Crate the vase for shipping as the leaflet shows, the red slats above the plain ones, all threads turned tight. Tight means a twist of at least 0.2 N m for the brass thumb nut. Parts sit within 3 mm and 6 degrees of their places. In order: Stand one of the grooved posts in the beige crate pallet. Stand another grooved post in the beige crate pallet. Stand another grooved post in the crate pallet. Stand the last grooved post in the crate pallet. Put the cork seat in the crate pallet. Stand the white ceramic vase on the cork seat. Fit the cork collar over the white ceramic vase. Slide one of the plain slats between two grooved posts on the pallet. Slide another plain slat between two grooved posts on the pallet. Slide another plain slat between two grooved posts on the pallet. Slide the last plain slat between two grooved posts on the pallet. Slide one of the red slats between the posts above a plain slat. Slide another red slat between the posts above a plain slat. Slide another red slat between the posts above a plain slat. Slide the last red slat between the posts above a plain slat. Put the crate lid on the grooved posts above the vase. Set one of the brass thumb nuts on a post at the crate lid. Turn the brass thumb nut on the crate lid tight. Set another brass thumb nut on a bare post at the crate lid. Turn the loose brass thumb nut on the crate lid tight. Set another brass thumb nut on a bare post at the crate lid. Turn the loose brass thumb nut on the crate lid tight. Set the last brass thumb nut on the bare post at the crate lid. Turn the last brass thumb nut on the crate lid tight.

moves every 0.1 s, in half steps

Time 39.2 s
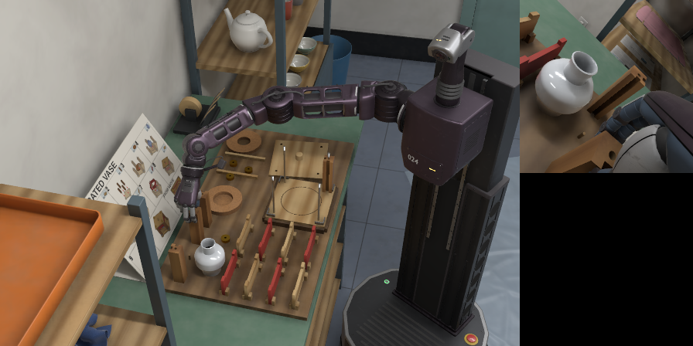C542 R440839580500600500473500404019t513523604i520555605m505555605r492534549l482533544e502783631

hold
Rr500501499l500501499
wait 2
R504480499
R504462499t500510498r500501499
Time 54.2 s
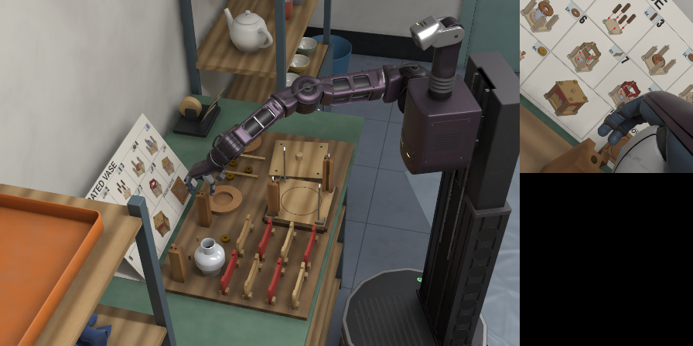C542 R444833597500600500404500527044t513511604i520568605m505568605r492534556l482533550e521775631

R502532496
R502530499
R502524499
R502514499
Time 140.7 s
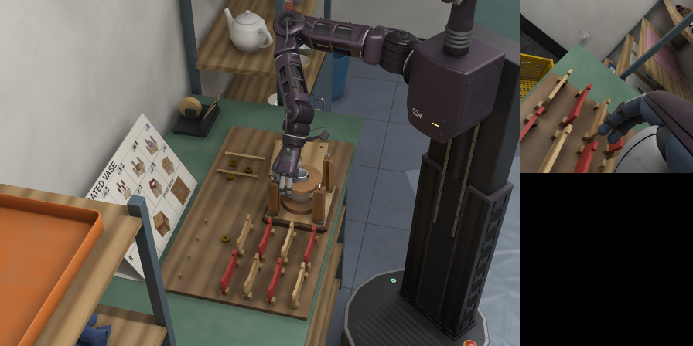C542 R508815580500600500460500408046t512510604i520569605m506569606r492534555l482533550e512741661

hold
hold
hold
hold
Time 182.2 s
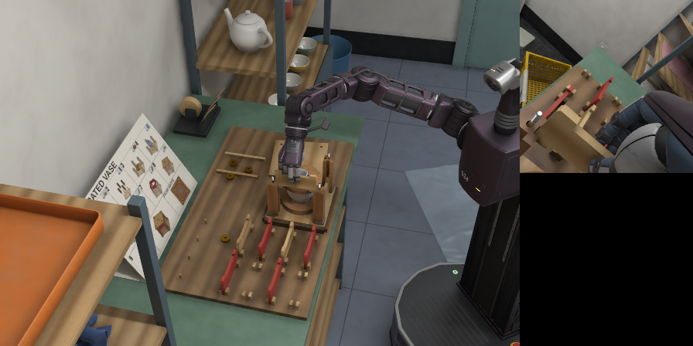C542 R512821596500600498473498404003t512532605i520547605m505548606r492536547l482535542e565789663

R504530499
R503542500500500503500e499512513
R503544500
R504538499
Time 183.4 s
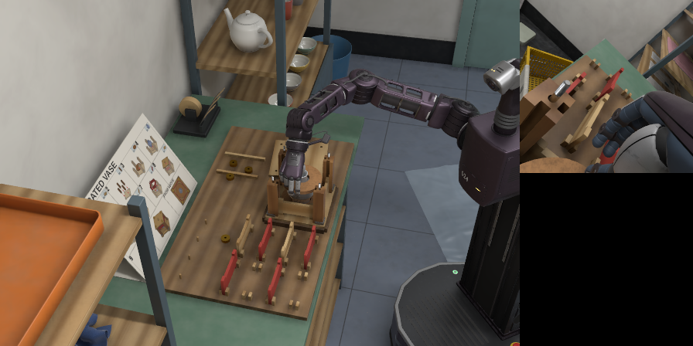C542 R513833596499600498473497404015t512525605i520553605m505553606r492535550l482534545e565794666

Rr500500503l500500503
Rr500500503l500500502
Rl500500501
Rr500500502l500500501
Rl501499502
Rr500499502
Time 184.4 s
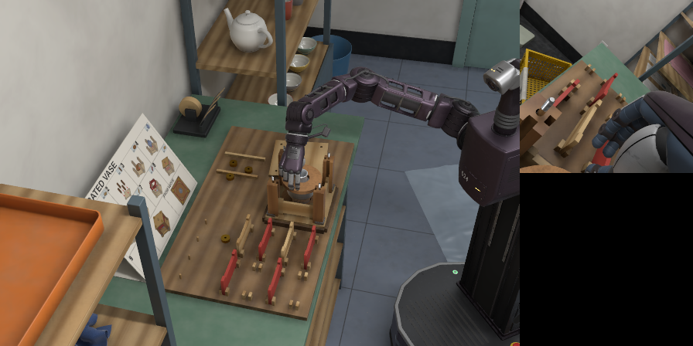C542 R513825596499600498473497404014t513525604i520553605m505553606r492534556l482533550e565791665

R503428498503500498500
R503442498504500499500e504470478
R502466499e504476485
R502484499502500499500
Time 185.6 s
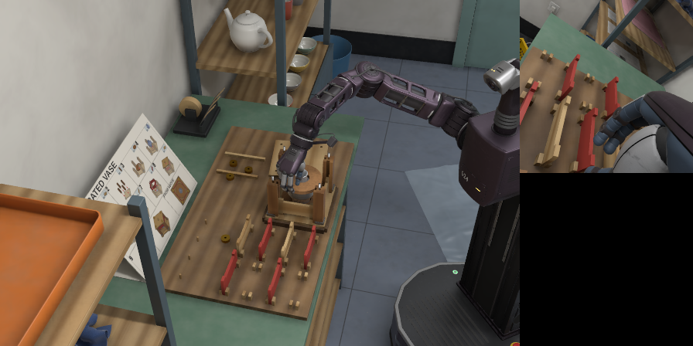C542 R510823588501600500432500426020t513523604i520555605m506556605r492534556l482533550e566783659

R489552446498584501500
R489550446501586502500e501484411
R488550448501586502500e494514404
R488552448500584503500e493528393
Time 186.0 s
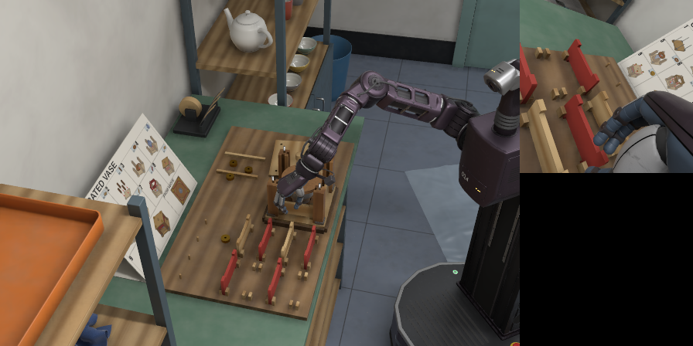C542 R507834577501600500402501478020t513523604i520555605m506556605r492534556l482533550e566780642

R487548450500578503500e499536391
R492542457501568502500e501550397
R494534467501552502500
R497530478501536502500
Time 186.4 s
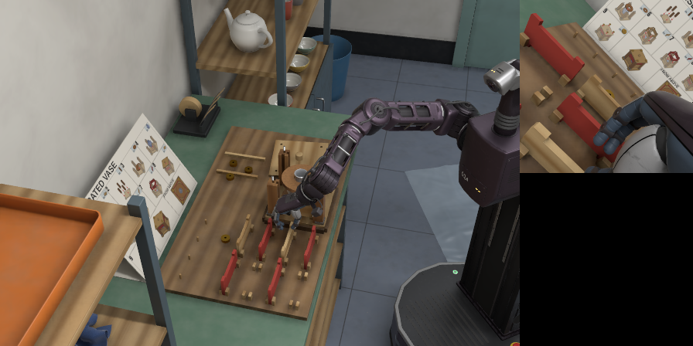C542 R505842569500600500402500522020t513523604i520555605m506556605r492534556l482533550e566788622

R499526488501520502500
R502524496500508500500
R503516498
hold
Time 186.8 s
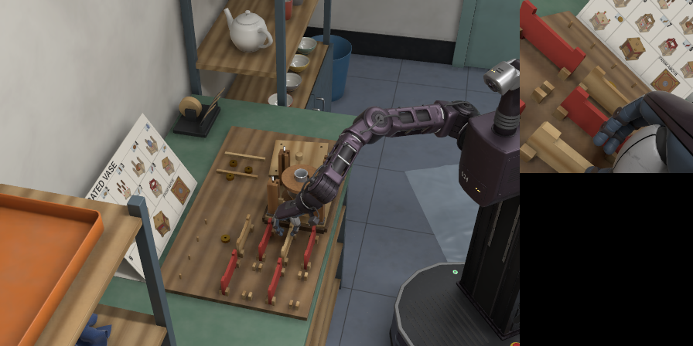C542 R505847568500600500404500528020t513523604i520555605m506556605r492534556l482533550e567793617

hold
R503498500
hold
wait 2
R503516498
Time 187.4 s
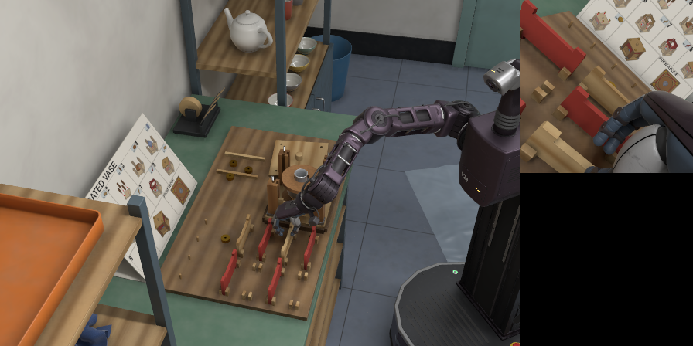C542 R505847568500600500404500527020t513523604i520555605m506556605r492534556l482533550e567793618

R503532498
R502538499
R502532499
R502518499
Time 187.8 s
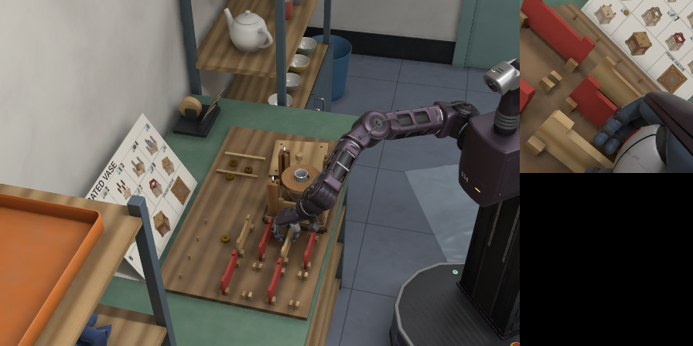C542 R505854568500600500404500527020t513523604i520555605m506556605r492534556l482533550e566796617

hold
hold
Rt500504500i500495500m500496500
hold
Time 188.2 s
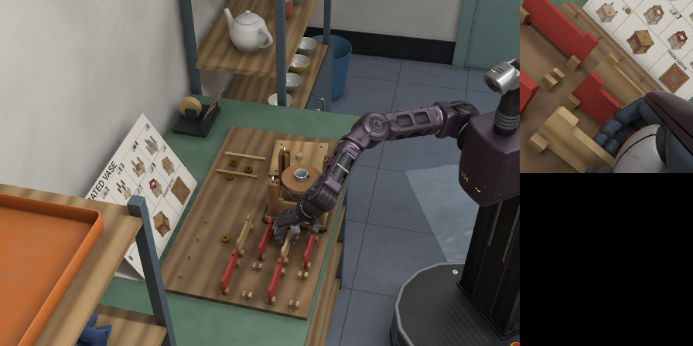C542 R505855568500600500404500527016t513525604i520553606m506554605r492534556l482533550e566797617

Rt500504500i500494500m500496500
Rt500504500i500494500m500496500
Ri500494499m500496500
Rt500503500i500494499m500496500
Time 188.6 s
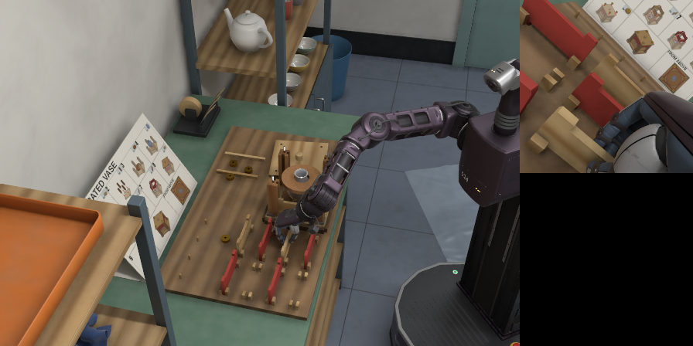C542 R505855568500600500404500527007t513528604i520547605m506549605r492534556l482533550e566797617

Rt500499500i500499500m500495500
Rm500495500
Rt500501500i499499500m500499500
Rt500508498i499496499m499500499r500500499
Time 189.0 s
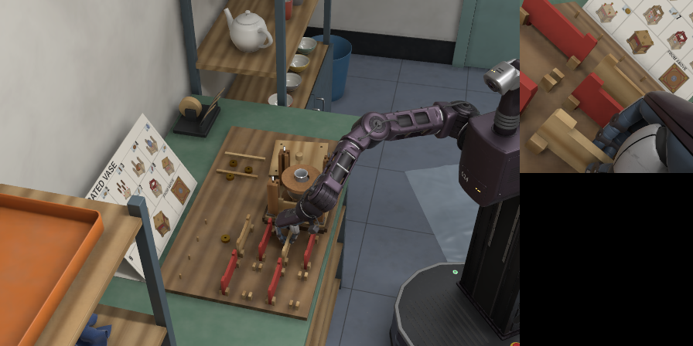C542 R505854568500600500404500527006t513527605i520546606m506546605r492534556l482533550e566797617

Rt501513496i499494498m499498498r500500498l500500498
Rt501514495i499493497m499495497r500500497
Rt501512496
Ri498493497r500500498l501500498
Rr500500498
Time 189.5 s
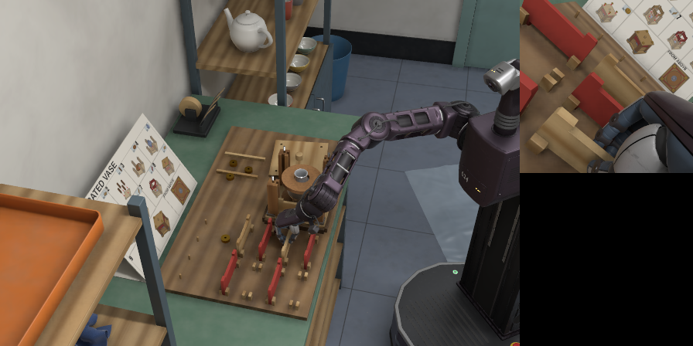C542 R505855568500600500404500527004t513530604i520545605m505546605r492534552l483533547e566797617

Rr500500498l500500498
hold
Rr499500498l500500498
R504488499
R504470499r500501498l500501498
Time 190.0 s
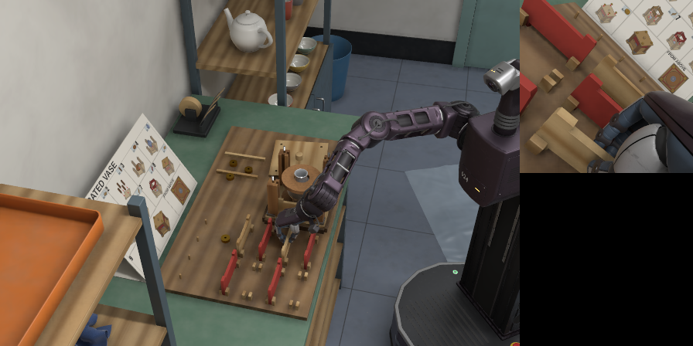C542 R505853568500600500404500527004t513530604i520546605m505546605r492533549l482533545e566796617

R502448499
R502428499
R503422498
R504436499r499501499l500501499e512468496
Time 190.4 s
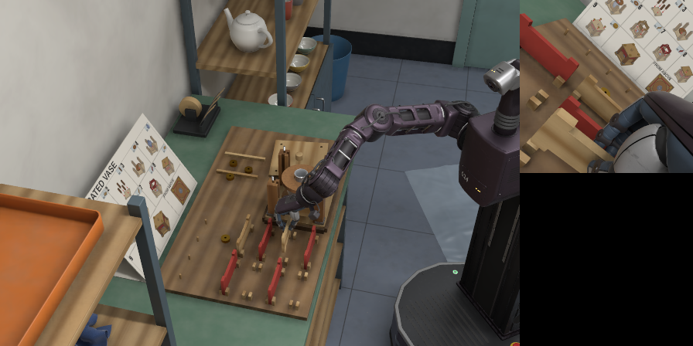C542 R505839568500600500404500527003t512530604i520545605m505546605r492534548l482534543e567791618

R504458499
hold
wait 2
R502498499
hold
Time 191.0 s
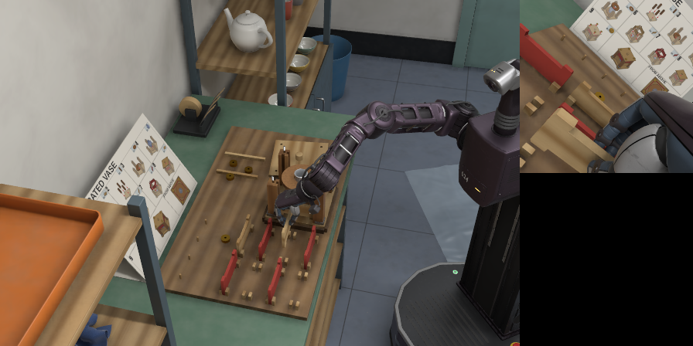C542 R505836568500600500404500527003t512530604i520545605m505546605r491535547l482535543e568788617

hold
R504476502501498502500
R504452509501494502500
R511432529502480506500
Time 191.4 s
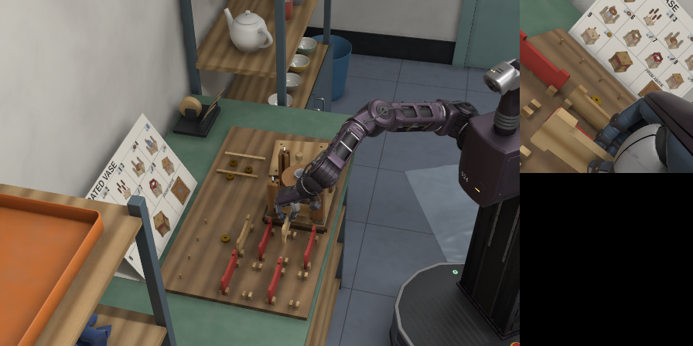C542 R505831569499600501403499526003t512530604i520545605m505546605r491535547l482535543e569785618

R518428553501462509500
R525434580499446513500e500438654
R530444599499434516500e510454678
R533458599497432517500
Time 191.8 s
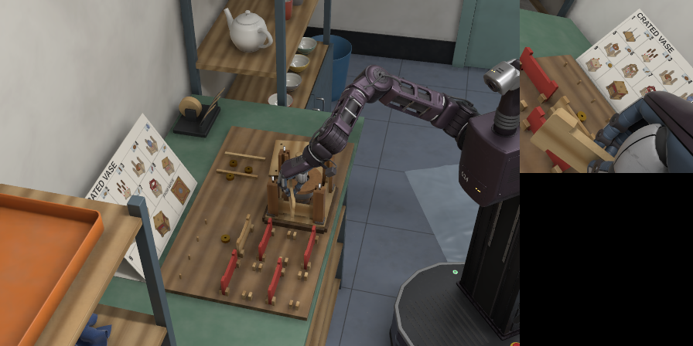C542 R509818584490599499401490491003t512530604i520545605m505546605r491535547l482535543e569774647

R530470589495438513500
R524480569495450511500
R518486553497462507500
R514492541499470506500
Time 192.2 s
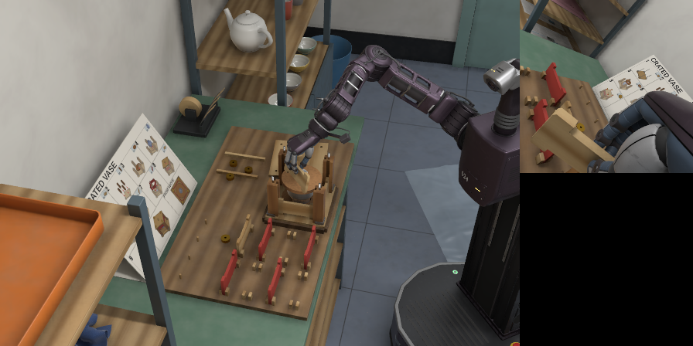C542 R514813599483598491412481456003t512530604i520545605m505546605r491535547l482535543e573777673

R513492542496470505500
R517490556495462506500
R522488573493452507500
R524486590489440508500
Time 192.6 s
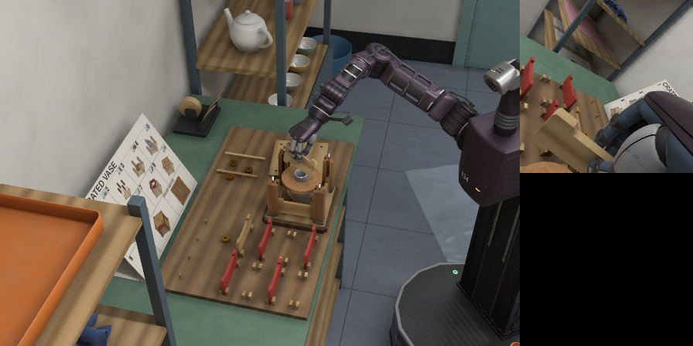C542 R517811610482597483428475435003t512530604i520545605m505546605r491535547l482535543e578785688

R527486601486432508500
R524490593486436508500
R520494577487446506500
R516504550492462503500
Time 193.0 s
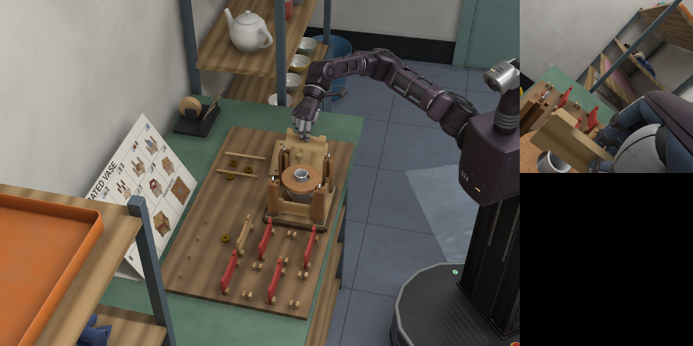C542 R521809629487593467463464414003t512530604i520545605m505546605r491535547l482535543e585797700

R511514529496478501500
R505524511497490500500e505508507
R502530503e505508507
R502522499e502504503
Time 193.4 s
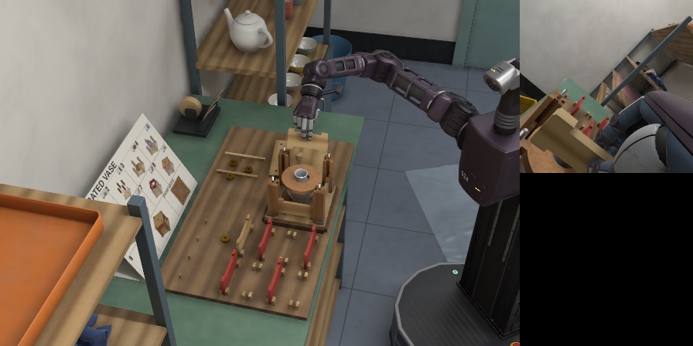C542 R523814633490592463473462412003t512530604i520545605m505546605r491535547l482535543e586800702

hold
hold
hold
R502504499
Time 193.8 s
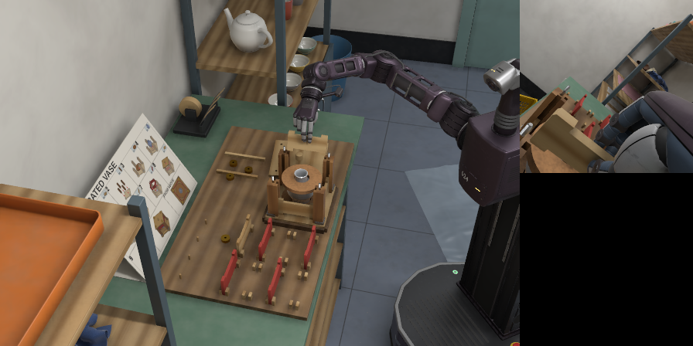C542 R523815633490592463472462412003t512530604i520545605m505546605r491535547l482535543e586800702

R500510497499498498500
R500512497
R502510499
R502506499i498492497r500501499
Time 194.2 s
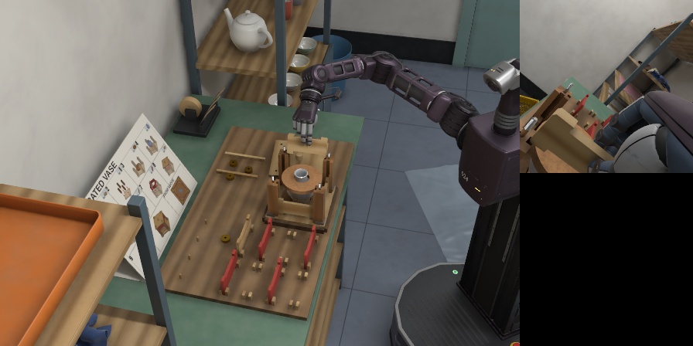C542 R523817632491592463473462412003t512530604i520545605m505546605r491535547l482535543e586801702

R503504500
R503504500
R501502502503500498500
R499500496515500497500
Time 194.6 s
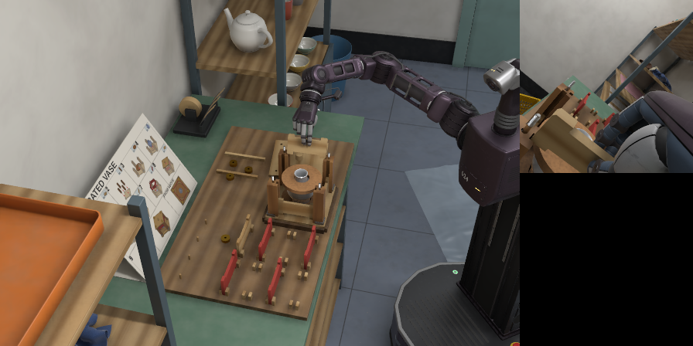C542 R523818633492593464473464411003t512530604i520545605m505546605r491536547l482535543e586801702

R498498487528500495500
R498496480536502492500
R498498480537502494500
R498498480535500495500
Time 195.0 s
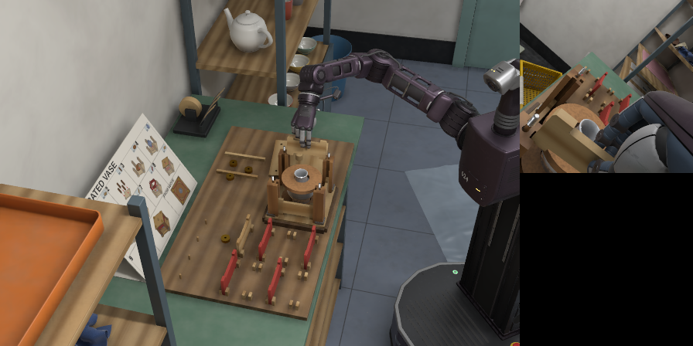C542 R522818630496599488471487405003t512530604i520545605m505546605r491536547l482535543e581795696

R499500481532500497500
R502500486520500498500
R507500493
R506502498500500497500
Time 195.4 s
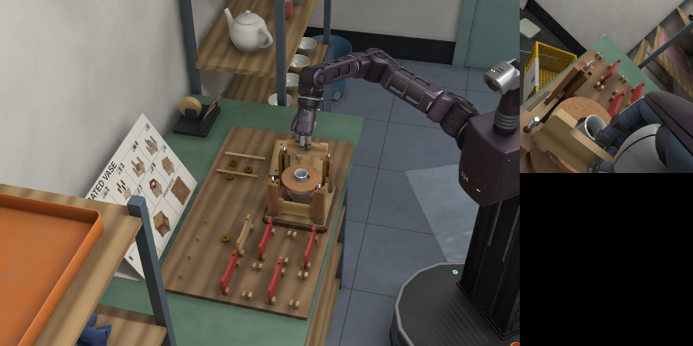C542 R522819628498600500471500404003t512530604i519545605m505546605r491536547l482535543e578791691

R502504499498500497500
R499508498498500497500
R499508498
R499504498
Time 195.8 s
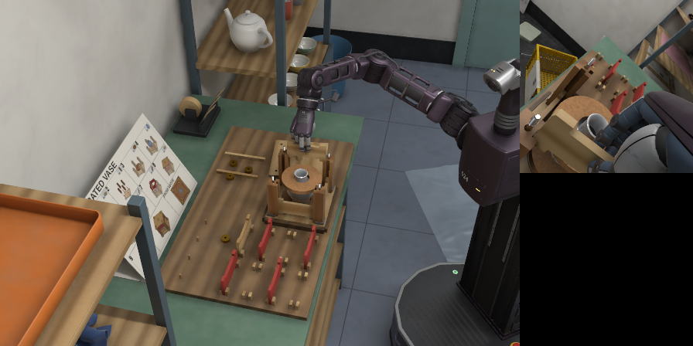C542 R522820629500600499471499404003t512530604i519545605m505546605r491536547l482535543e577792690

hold
R502498499502500499500
hold
R503498498500500500500
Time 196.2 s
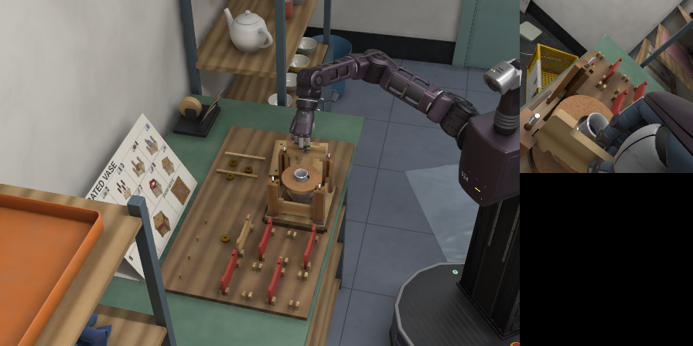C542 R521821629501600500471500404003t512530604i519545605m505546605r491536547l482535543e577792690

R503508498
R502522499
R502536499e503508508
R502546499499502498500
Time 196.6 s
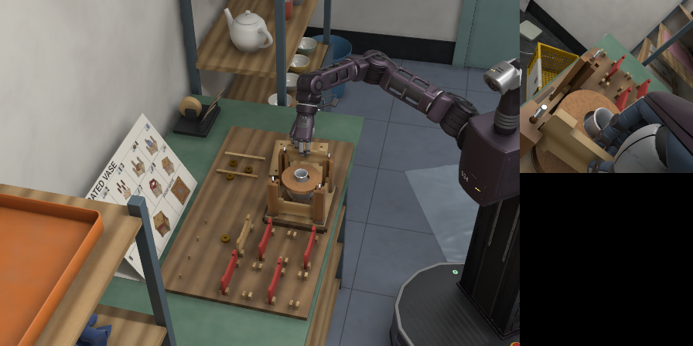C542 R521826628501600499471499404003t512530604i519545605m505546605r491536547l482535543e577793691

R503544500
R503536500
R502522499t500506498i499496498m500498499
Rt501500500i500500501m500499500
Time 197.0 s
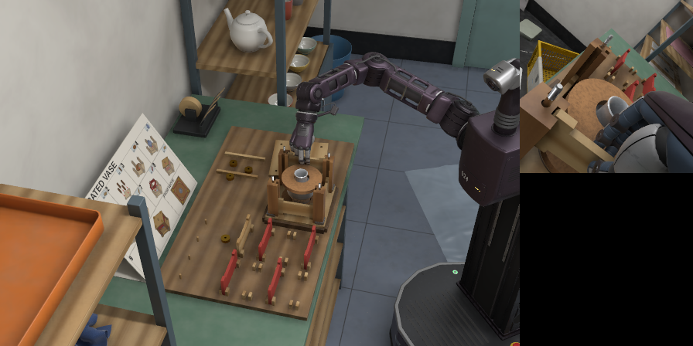C542 R521833629502600499470499405004t512529604i519545605m505546605r491536547l482535543e578796692

Rt500498500i500502500m500502500
Rt500496500i500504500m500504500
hold
Rt500499500i500505500m500503500r500500501l500500501
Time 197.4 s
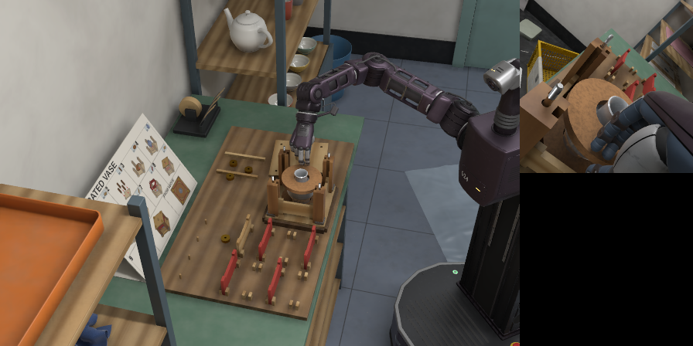C542 R522833629502600499470499405012t512525604i520549606m505550605r491536547l482535543e578796692

R503500498m500502500r500499503l500499502
Rm500502500l501498503
Rr500499505l501499504
hold
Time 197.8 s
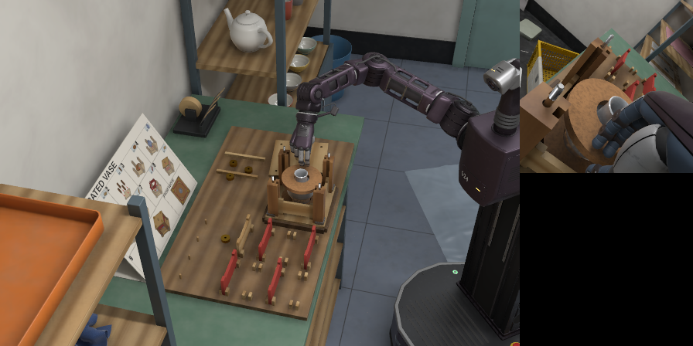C542 R522833628502600499470499405014t512526604i519552606m505552605r491534552l482533547e578796692

Rr500500503l500500502
Rl500500501
Rr500500502l500500501
R502494499l500500501
R502478499l500500501
